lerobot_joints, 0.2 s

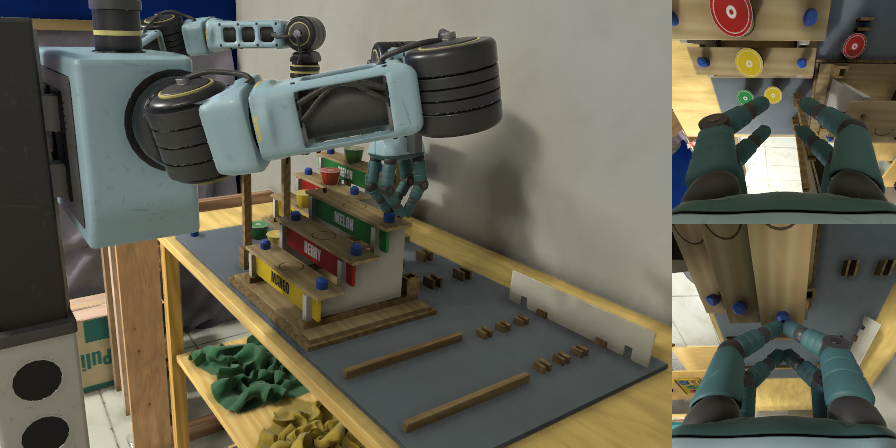R joints 106 43 -97 111 -80 93 -111, 429 -146 204, 2 -7 -100, 100 -1 2, 0, tips 19 -8 130, 19 6 130, -19 5 132, -19 -6 132. L joints 115 50 -103 103 -74 92 -39, 463 209 239, 0 0 -100, -1 -100 0, 30, tips 18 23 131, 19 -23 131, -19 -23 131, -19 23 131. Torso joints 675. Base. Camera -164 -862 477, 53 79 -31, 84 -55 3
{"right_j1.pos": 106.0, "right_j2.pos": 42.7, "right_j3.pos": -96.8, "right_j4.pos": 111.3, "right_j5.pos": -80.3, "right_j6.pos": 93.1, "right_j7.pos": -111.4, "right_grip.pos": 0, "right_thumb_x.pos": 18.7, "right_thumb_y.pos": -7.5, "right_thumb_z.pos": 130.1, "right_index_x.pos": 18.6, "right_index_y.pos": 5.8, "right_index_z.pos": 130.4, "right_middle_x.pos": -18.6, "right_middle_y.pos": 5.1, "right_middle_z.pos": 131.8, "right_ring_x.pos": -18.6, "right_ring_y.pos": -6.3, "right_ring_z.pos": 131.7, "left_j1.pos": 114.6, "left_j2.pos": 50.2, "left_j3.pos": -103.0, "left_j4.pos": 103.2, "left_j5.pos": -73.7, "left_j6.pos": 92.4, "left_j7.pos": -39.3, "left_grip.pos": 27, "left_thumb_x.pos": 18.5, "left_thumb_y.pos": 23.5, "left_thumb_z.pos": 130.8, "left_index_x.pos": 18.6, "left_index_y.pos": -22.8, "left_index_z.pos": 131.1, "left_middle_x.pos": -18.6, "left_middle_y.pos": -23.2, "left_middle_z.pos": 131.4, "left_ring_x.pos": -18.6, "left_ring_y.pos": 23.1, "left_ring_z.pos": 131.2, "t1.pos": 674.6, "forward.pos": 0.0, "left.pos": 0.0, "turn_left.pos": 0.0}

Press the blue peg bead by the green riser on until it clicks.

{"right_j1.pos": 106.6, "right_j2.pos": 42.4, "right_j3.pos": -96.5, "right_j4.pos": 111.5, "right_j5.pos": -79.8, "right_j6.pos": 94.2, "right_j7.pos": -111.0, "right_grip.pos": 0, "right_thumb_x.pos": 18.7, "right_thumb_y.pos": -2.2, "right_thumb_z.pos": 128.2, "right_index_x.pos": 18.6, "right_index_y.pos": -3.6, "right_index_z.pos": 126.8, "right_middle_x.pos": -18.6, "right_middle_y.pos": -6.5, "right_middle_z.pos": 126.6, "right_ring_x.pos": -18.6, "right_ring_y.pos": 4.0, "right_ring_z.pos": 127.0, "left_j1.pos": 114.9, "left_j2.pos": 50.4, "left_j3.pos": -102.9, "left_j4.pos": 103.6, "left_j5.pos": -73.6, "left_j6.pos": 92.6, "left_j7.pos": -39.1, "left_grip.pos": 27, "left_thumb_x.pos": 18.5, "left_thumb_y.pos": 23.5, "left_thumb_z.pos": 130.8, "left_index_x.pos": 18.6, "left_index_y.pos": -23.5, "left_index_z.pos": 131.2, "left_middle_x.pos": -18.6, "left_middle_y.pos": -23.5, "left_middle_z.pos": 131.4, "left_ring_x.pos": -18.6, "left_ring_y.pos": 23.0, "left_ring_z.pos": 131.0, "t1.pos": 674.4, "forward.pos": 0.1, "left.pos": 0.0, "turn_left.pos": 0.0}
